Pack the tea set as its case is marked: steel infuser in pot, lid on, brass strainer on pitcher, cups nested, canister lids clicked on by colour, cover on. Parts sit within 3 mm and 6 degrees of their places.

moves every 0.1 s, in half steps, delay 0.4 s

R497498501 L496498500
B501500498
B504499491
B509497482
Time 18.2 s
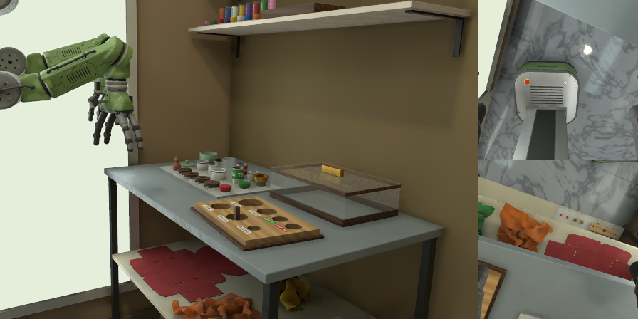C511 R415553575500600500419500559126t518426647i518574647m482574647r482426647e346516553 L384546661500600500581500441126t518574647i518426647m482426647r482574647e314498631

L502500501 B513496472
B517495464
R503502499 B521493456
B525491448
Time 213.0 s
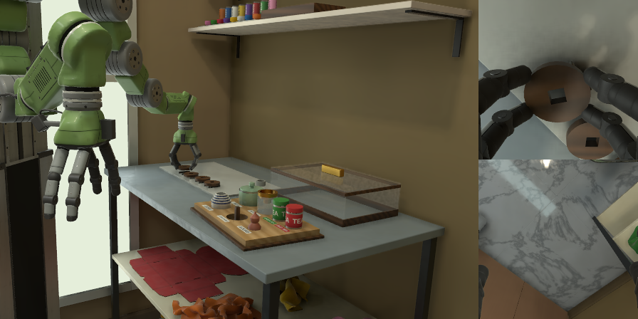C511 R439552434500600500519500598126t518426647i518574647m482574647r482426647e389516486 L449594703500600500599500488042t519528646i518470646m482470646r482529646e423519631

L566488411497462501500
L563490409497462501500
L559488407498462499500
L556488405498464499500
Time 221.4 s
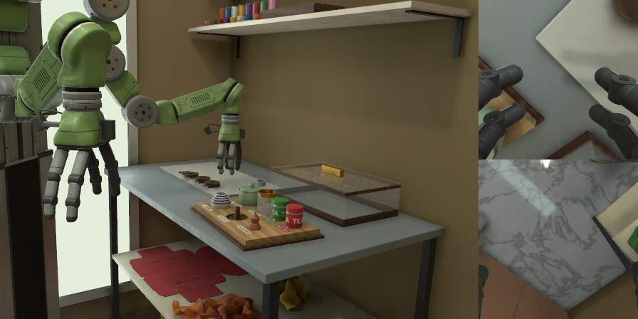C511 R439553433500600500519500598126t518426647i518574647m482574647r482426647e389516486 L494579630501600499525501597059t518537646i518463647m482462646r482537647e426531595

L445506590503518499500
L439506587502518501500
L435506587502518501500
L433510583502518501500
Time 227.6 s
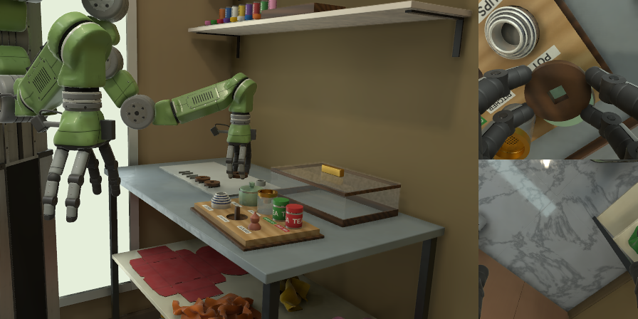C511 R439553433500600500519500598126t518426647i518574647m482574647r482426647e389516486 L503574589500600501520499598043t519529646i518471646m482471646r482528646e428530586

L492548429498490499500
L495550459498492499500
L498538485
L498520499
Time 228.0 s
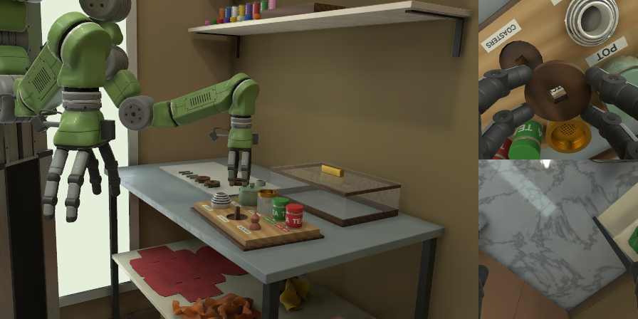C511 R439553433500600500519500598126t518426647i518574647m482574647r482426647e389516486 L503576564500600501510499599043t519529646i518471646m482471646r482528646e429531579

hold
Li501513497m501512497r501487497
hold
hold
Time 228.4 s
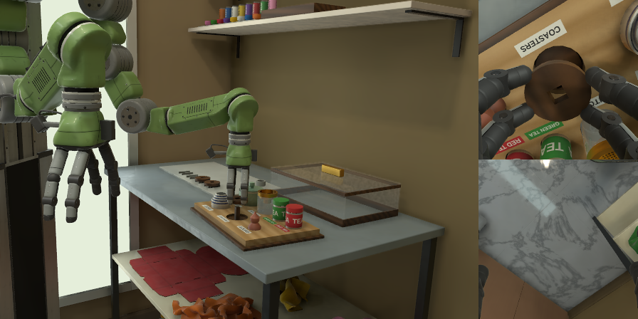C511 R439553433500600500519500598126t518426647i518574647m482574647r482426647e389516486 L503586556500600501506499600043t519529646i518471646m482471646r482528646e429533578

hold
hold
L498500503
hold
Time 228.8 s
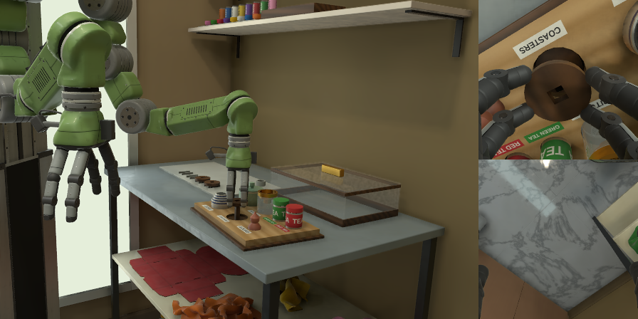C511 R439553433500600500519500598126t518426647i518574647m482574647r482426647e389516486 L502586556501600500506500600043t519529646i518471646m482471646r482528646e429533578

hold
L499498502
hold
L499500502
L499504502500498500500
L499506502
L499508502
L499508502
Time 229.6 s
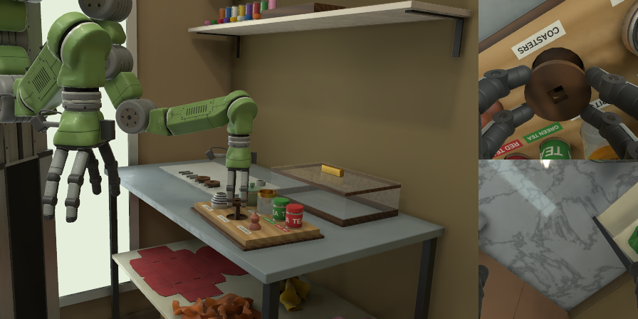C511 R439553433500600500519500598126t518426647i518574647m482574647r482426647e389516486 L502586557501600500506500600043t519529646i518471646m482471646r482528646e429533578

L497508501
L497508501
L497510501
L500510500
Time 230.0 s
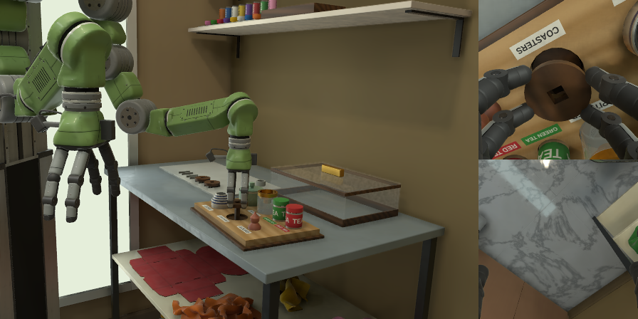C511 R439553433500600500519500598126t518426647i518574647m482574647r482426647e389516486 L503587557500600500505500600043t519529646i518471646m482471646r482528646e429533578

L500508500
L499508502t499491498i501513497m501513497r501487497
L499508502i501513497m501513497r501487497
L499508502i501513497m501513497r501488497
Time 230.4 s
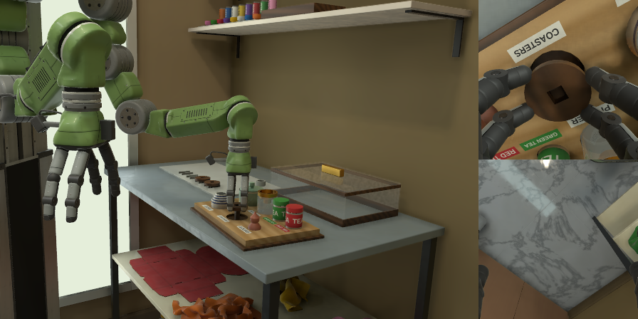C511 R439553433500600500519500598126t518426647i518574647m482574647r482426647e389516486 L503590557500600500505500600043t519529646i518471646m482471646r482528646e428533578

L497508501i501513497m501513497r501488497
L497510501i501513497m501513497r501488497
L497510501i501513497m501513497r501488497
L499508502i501513497m501513497r501488497
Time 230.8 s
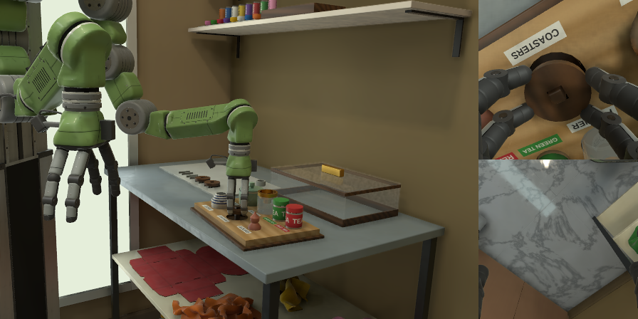C511 R439553433500600500519500598126t518426647i518574647m482574647r482426647e389516486 L503592557500600500505500600043t518529646i518471646m482471646r482528646e428533578

L499508502i501513497m501513497r501488497
L499506502i501513497m501513497r501488497
Li501513497m501513497r501488497
Li501513498m501513497r501487497
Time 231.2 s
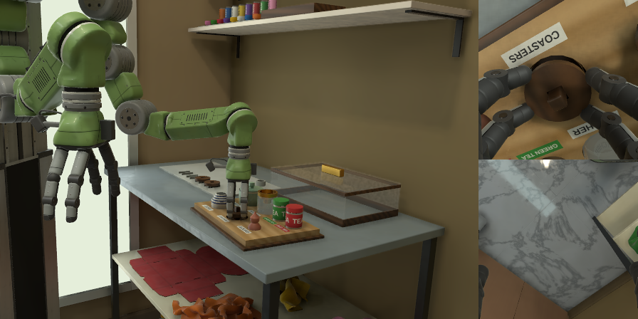C511 R439553433500600500519500598126t518426647i518574647m482574647r482426647e389516486 L503594557500600500505500600043t518529646i518471646m482471646r482528646e428533578

Li501513498m501513497r501487497
Li501513498m501513497r501488497
Lt500495499i501506499m501506499r501494499
L497502501t500499500i500500499m500501500r500499500
Lt500501500i500499500m500499500r500501500
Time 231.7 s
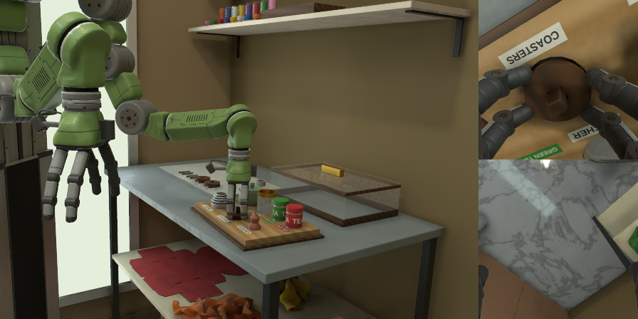C511 R439553433500600500519500598126t518426647i518574647m482574647r482426647e389516486 L503595557500600500505500600043t518529646i518471646m482471646r482528646e428533578

Lt500502500i500498500m500499500r500501500
Lt500502500i500498500m500498500r500502500
Lt500502500i500497500m500497500r500503500
Lt500505500i500494500m500493500r500508500
Li500493500m500492500r500508500
Li500493501m500493500r500508500
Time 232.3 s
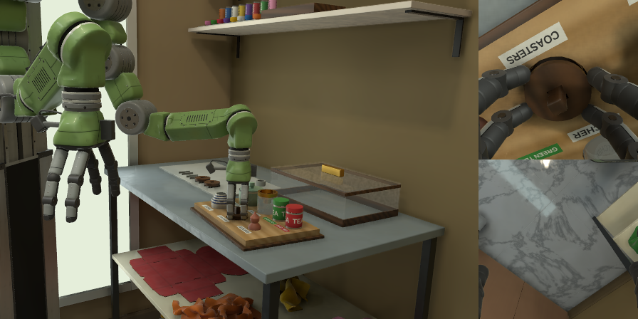C511 R439553433500600500519500598126t518426647i518574647m482574647r482426647e389516486 L503595557501600500505500600046t518531646i518469646m482469646r482530646e428533578

Li500494501m500495500r500506500
L497492501
L497478501m500501500r500499500
L500454504500502500500i500501500r500497500
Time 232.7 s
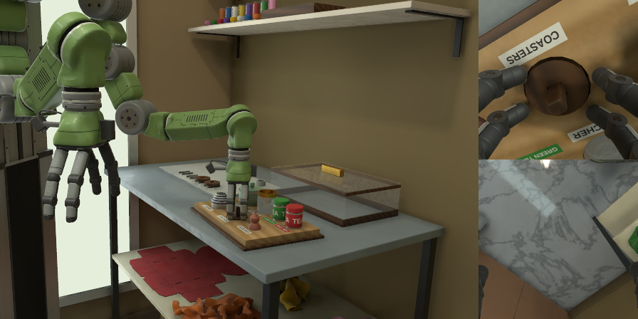C511 R439553433500600500519500598126t518426647i518574647m482574647r482426647e389516486 L503595557501600500505500600055t518536646i518465646m482465646r482535646e428534578

L498428515500504500500i500503500m500503500
L497424540500506500500
L494442571501510503500
L493466596501510503500
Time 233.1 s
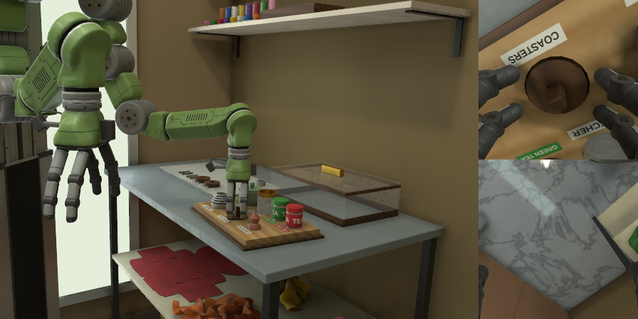C511 R439553433500600500519500598126t518426647i518574647m482574647r482426647e389516486 L503593557500600500505500600061t518537646i518460647m482461646r482540646e428533578

L491486607502510501500
L487498609502510501500
L484504610502512501500
L481506608500512500500
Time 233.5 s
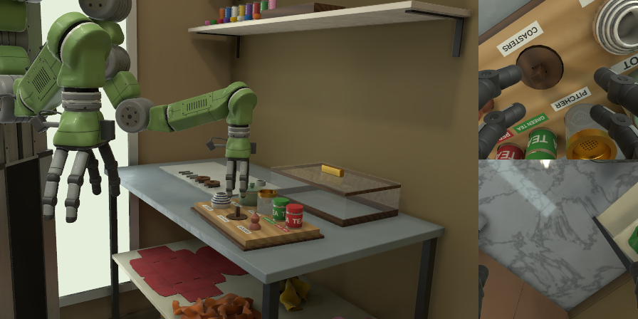C511 R439553433500600500519500598126t518426647i518574647m482574647r482426647e389516486 L502578568500600500511500599059t518537646i518462647m482463646r482538646e427532582

L479506607501510498500
L477506606503510499500
L473508605502510501500
L470508606502510501500
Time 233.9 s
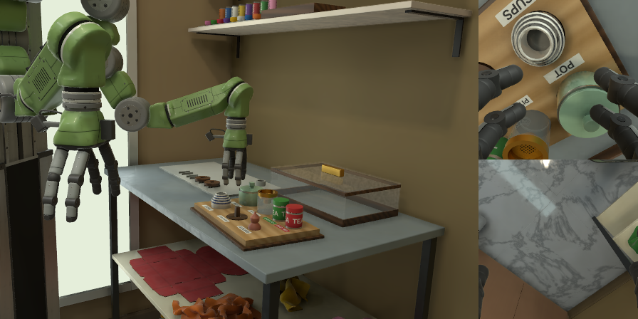C511 R439553433500600500519500598126t518426647i518574647m482574647r482426647e389516486 L499578591500600499519501598058t518537646i518463647m482463646r482538646e423532586

L470506603502510501500
L468506602503510499500
L465506603503510499500
L462506601502510501500
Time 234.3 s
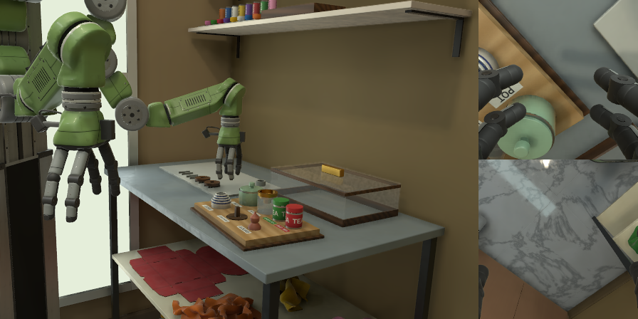C511 R439553433500600500519500598126t518426647i518574647m482574647r482426647e389516486 L494579610500600499525501597058t518537646i518463647m482463646r482538646e422532589

L460506600502510501500
L457508598502510501500
L454510598503510499500
L454512594503510499500
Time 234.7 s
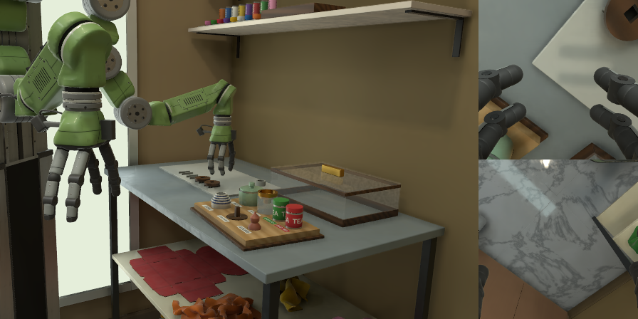C511 R439553433500600500519500598126t518426647i518574647m482574647r482426647e389516486 L486581635500600499534501594058t518537646i518463647m482463646r482538646e422531596

L456516588502510501500
L462520570502508501500
L475524545
L487518520503502499500
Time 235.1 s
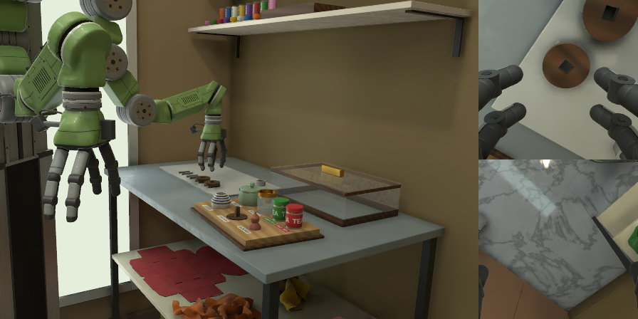C511 R439553433500600500519500598126t518426647i518574647m482574647r482426647e389516486 L478583654500600499540501592058t518537646i518463647m482463646r482538646e423530601

L494506506
hold
hold
L498498499500500500500
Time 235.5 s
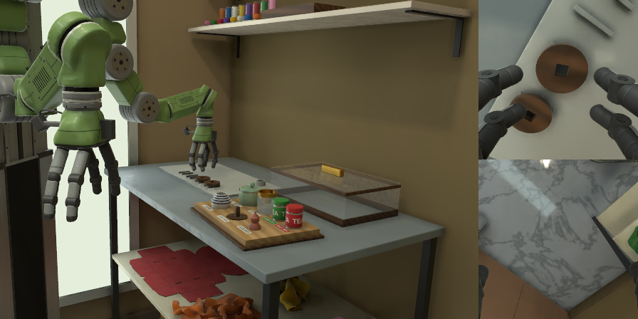C511 R439552434500600500519500598126t518426647i518574647m482574647r482426647e389516486 L470587669500600499545501589058t518537646i518463647m482463646r482538646e424529608

hold
L498504499
L499514497
L499524497
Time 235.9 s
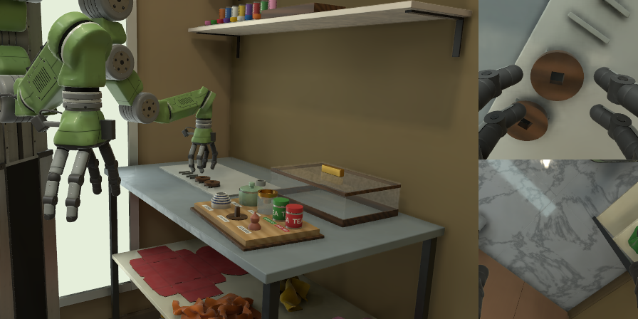C511 R439553433500600500519500598126t518426647i518574647m482574647r482426647e389516486 L469588670500600500545500589058t518537646i518463647m482463646r482538646e423529608

L498532499
L498532499
L498526499
L498514499
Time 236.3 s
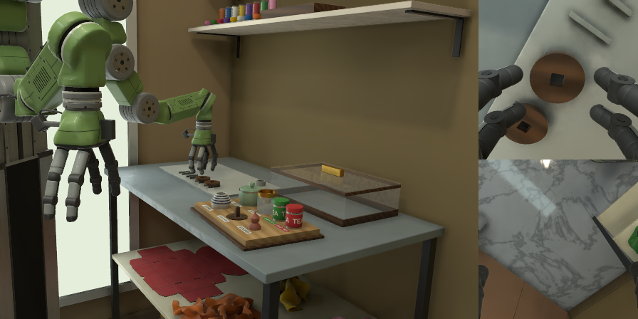C511 R439552433500600500519500598126t518426647i518574647m482574647r482426647e389516486 L469591670500600500545500589058t518537646i518463647m482463646r482538646e423529608

hold
L498500499
Lt500497500i500503499m500502500r500497500
Lt500495500i500505499m500505500r500495500
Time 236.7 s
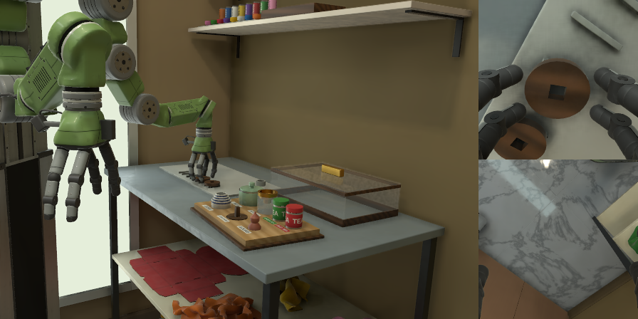C511 R439552433500600500519500598126t518426647i518574647m482574647r482426647e389516486 L470597670500600500545500589058t518537646i518463647m482463646r482538646e423530608

Lt500495500i500505500
Lt500495500i500504500m500505500r500495500
Lt500495500i500504500m500504500r500495500
Lt500495500i500505500m500504500r500495500
Lt500501500i500499500m500501500r500495500
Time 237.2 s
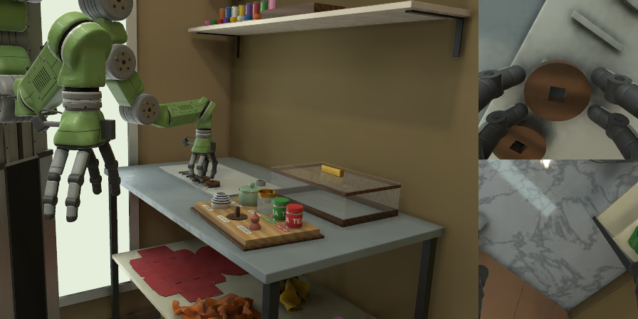C511 R439553433500600500519500598126t518426647i518574647m482574647r482426647e389516486 L470598670500600500545500589052t518533647i518466646m482466646r482534646e423530608

Lt500499500i500501500m500501500r500499500
Lt500494499i500507499m500507499r500494499
Lt500490497i500513497m500512497r500489497
Lt500490497i500515496m500514496r500486496
Li500514497m500513497
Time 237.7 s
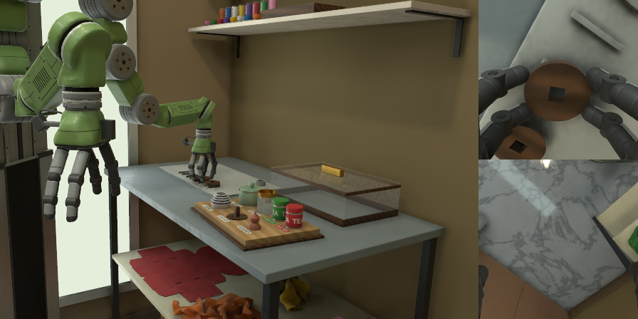C511 R439553433500600500519500598126t518426647i518574647m482574647r482426647e389516486 L470597670500600500545500589047t518530647i518468647m482469646r482529647e423530608

Lr500488497
hold
hold
hold
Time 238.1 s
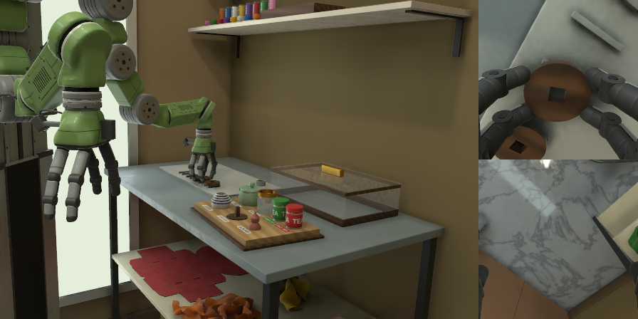C511 R439553433500600500519500598126t518426647i518574647m482574647r482426647e389516486 L470598670500600500545500589043t519528646i518469646m482471646r482528646e423530608

hold
L497498498
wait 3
L499482497
L501466494
L513454471500504500500
L527450444500508500500
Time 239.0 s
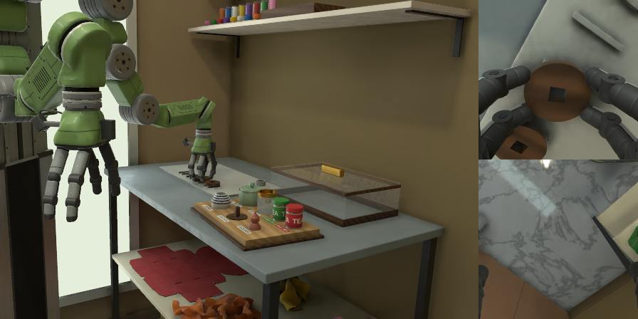C511 R439553433500600500519500598126t518426647i518574647m482574647r482426647e389516486 L469597670500600500545500589043t519528646i518469646m482471646r482528646e423530608

L535458423499510502500
L541470410499510502500
L542478404498512499500
L540484405498512499500
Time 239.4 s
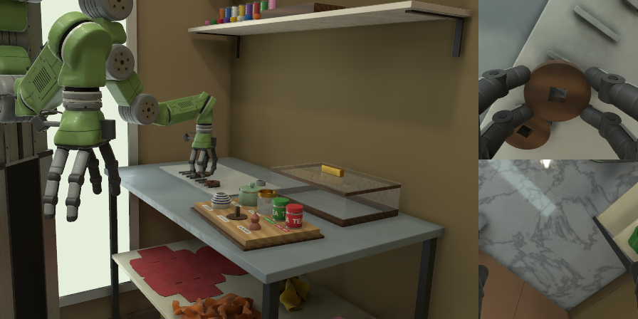C511 R439552434500600500519500598126t518426647i518574647m482574647r482426647e389516486 L471592667500600500546500589043t519528646i518469646m482471646r482528646e423530606

L536486403498512499500
L535486402498512499500
L532484402498512499500
L530484401497512501500
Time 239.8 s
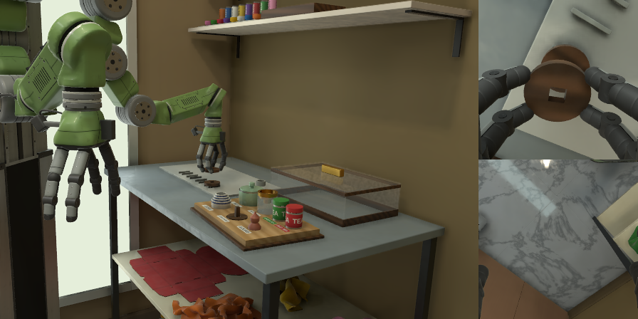C511 R439553433500600500519500598126t518426647i518574647m482574647r482426647e389516486 L480584649500600501553500585043t519528646i518469646m482471646r482528646e422531599

L529484398498512499500
L527486399498512499500
L524486400498512499500
L522484399498512499500
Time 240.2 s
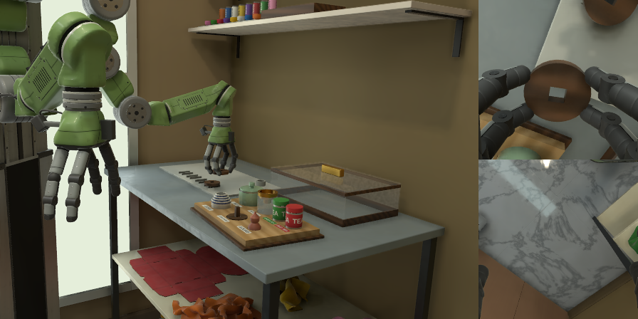C511 R439553433500600500519500598126t518426647i518574647m482574647r482426647e389516486 L488581628500600501561500579043t519528646i518469646m482471646r482528646e421531593

L519486397497512501500
L518486398497512501500
L516486397498510499500
L513490398498510499500
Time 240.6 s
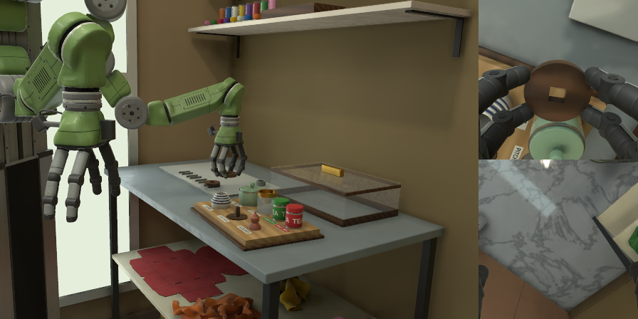C511 R439553433500600500519500598126t518426647i518574647m482574647r482426647e389516486 L496578603500600501568499573043t519528646i518469646m482471646r482528646e422531587

L510498396498512499500
L508508399498512499500
L506528410497512501500
L503544427497510501500
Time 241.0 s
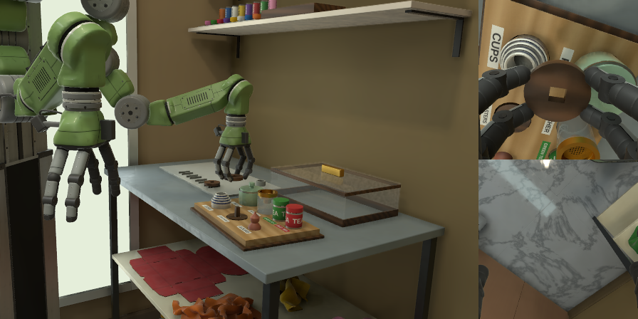C511 R439553433500600500519500598126t518426647i518574647m482574647r482426647e389516486 L500575581500600501574500567043t519528646i518470646m482471646r482528646e426530583

L500546458498508499500
L498536485
L498522499
L499506502
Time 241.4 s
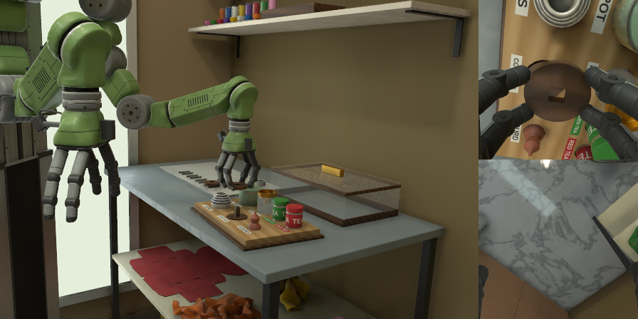C511 R439553433500600500519500598126t518426647i518574647m482574647r482426647e389516486 L502579560499600501580500560043t519528646i518470646m482471646r482528646e430530578

hold
hold
hold
hold
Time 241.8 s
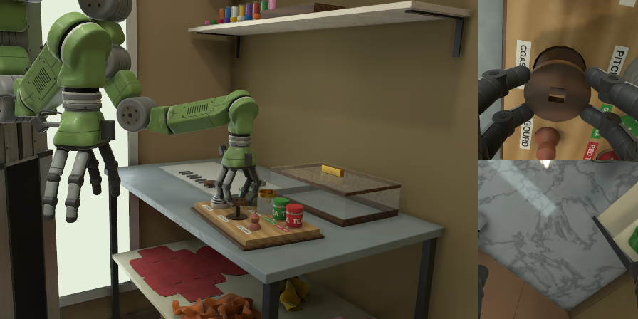C511 R439553433500600500519500598126t518426647i518574647m482574647r482426647e389516486 L503586556499600500582500558043t519528646i518470646m482471646r482528646e429531578

L499500502
L498500503
hold
L499498502
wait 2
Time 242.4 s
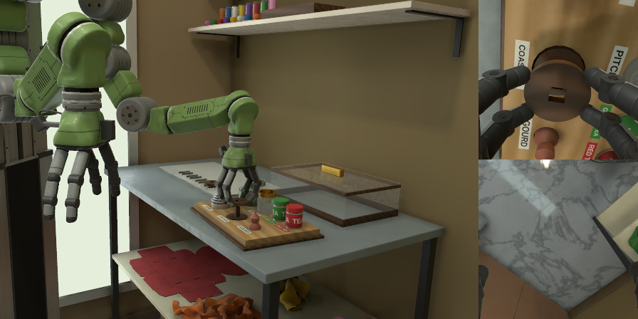C511 R439553433500600500519500598126t518426647i518574647m482574647r482426647e389516486 L503586556500600500581500558043t519528646i518470646m482471646r482528646e429531578

L499500502
L499504502
L499506502500502500500
L499508502
L497508501
L497510501
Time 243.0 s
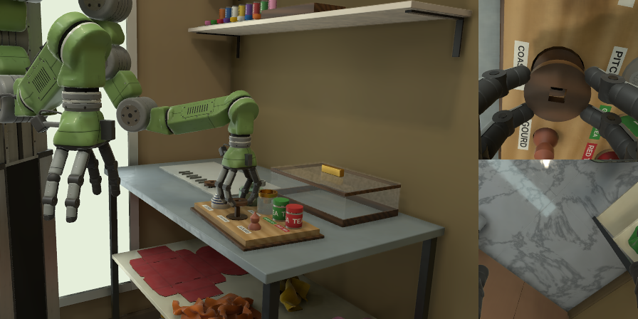C511 R439553433500600500519500598126t518426647i518574647m482574647r482426647e389516486 L503586556500600500581500558043t519528646i518470646m482471646r482528646e429531578

L497510501
L499508502
L499508502
L499508502
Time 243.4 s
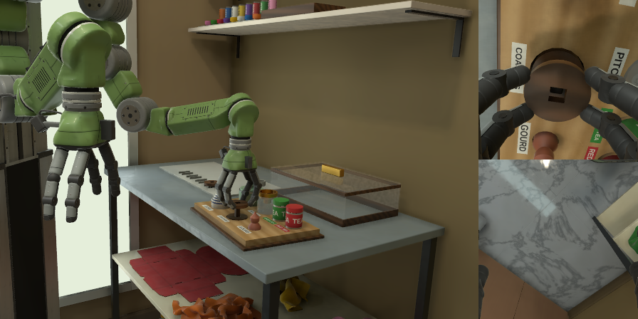C511 R439553433500600500519500598126t518426647i518574647m482574647r482426647e389516486 L503588556500600500582500557043t519528646i518470646m482471646r482528646e429531578

L497508501
L497508501
L497510501
L499510502
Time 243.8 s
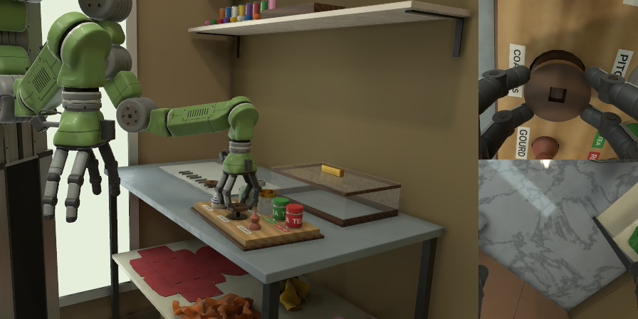C511 R439553433500600500519500598126t518426647i518574647m482574647r482426647e389516486 L503590557500600500582500557043t519528646i518470646m482471646r482528646e429532578

L499508502
L499508502
L497508501
L497508501
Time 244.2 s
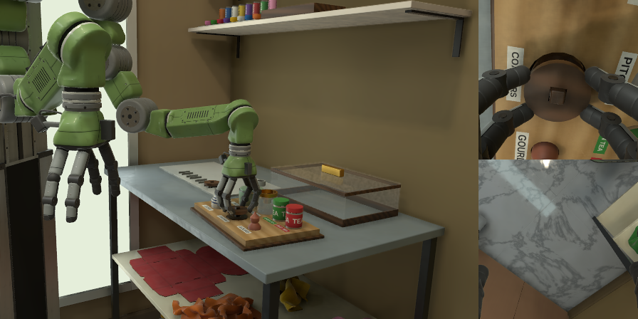C511 R439553433500600500519500598126t518426647i518574647m482574647r482426647e389516486 L503592556500600500582500557043t519528646i518470646m482471646r482528646e429532578

L497506501
hold
hold
Lt499493498i501510498m501510498r501491498
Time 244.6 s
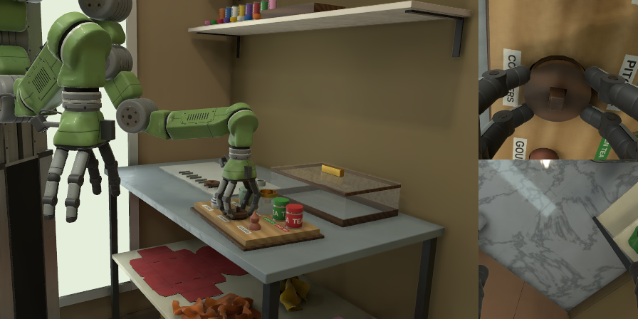C511 R439553433500600500519500598126t518426647i518574647m482574647r482426647e389516486 L503595557500600500582500557043t519528646i518470646m482471646r482528646e429532578

Lt500498500i500504500m500503500r500497500
Lt500501500i500499500m500499500r500501500
Lt500501500i500499500m500499500r500501500
Lt500502500i500498500m500498500r500502500
Lt500502500i500498500m500498500r500502500
Lt500506500i500494500m500494500r500507500
Li500494500m500495500r500508500
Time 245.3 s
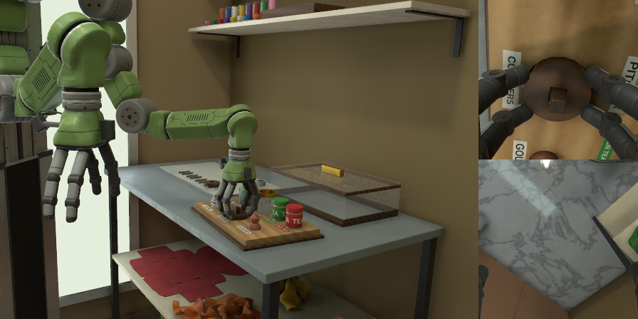C511 R439553433500600500519500598126t518426647i518574647m482574647r482426647e389516486 L503595556500600500582500557046t519530647i518468647m482469646r482529646e429532578

Li500494500r500508500
Li500495500r500506500
L500498500
L500484500
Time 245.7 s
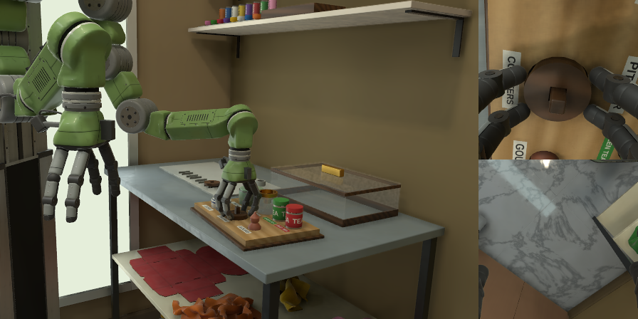C511 R439553433500600500519500598126t518426647i518574647m482574647r482426647e389516486 L503595557500600500582500557056t519535646i518464646m482465646r482534646e429532578

L499464502i500502500r500499500
L499436506i500504500r500497500
L498418515
L497420543
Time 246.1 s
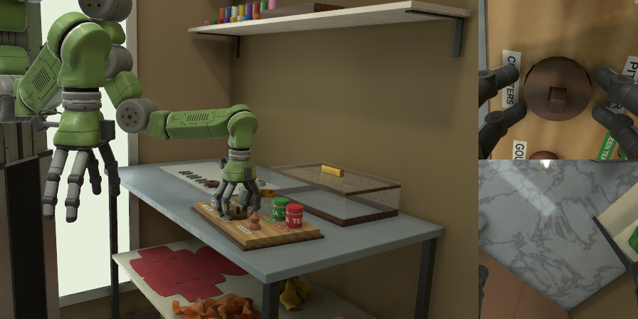C511 R439553433500600500519500598126t518426647i518574647m482574647r482426647e389516486 L503595556500600500582500557061t519536646i518459646m482464646r482540646e429532578

L496438575
L497462597
L493482606502502501500
L491494610
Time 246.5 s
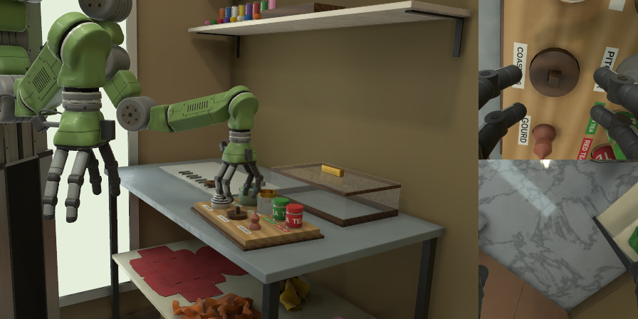C511 R439553433500600500519500598126t518426647i518574647m482574647r482426647e389516486 L503581559500600500582500557058t519536646i518462646m482464646r482538646e429531578

L487500609
L482502609
L481502608500502500500
L479502607
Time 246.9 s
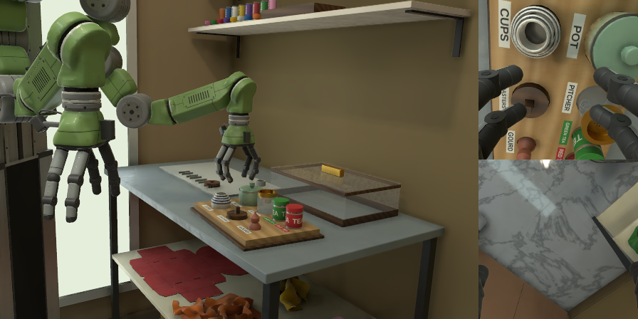C511 R439553433500600500519500598126t518426647i518574647m482574647r482426647e389516486 L501574582500600500582500557058t519536646i518463646m482464646r482537646e426529584

L475502606
L473502605
L470502603
L467502604502502501500
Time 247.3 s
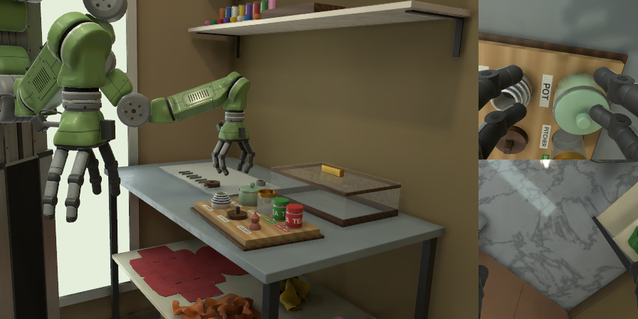C511 R439553433500600500519500598126t518426647i518574647m482574647r482426647e389516486 L497574605500600499583501556058t519536646i518463646m482464646r482537646e424529589

L463506602
L462512601503502499500
L460522595
L462538585
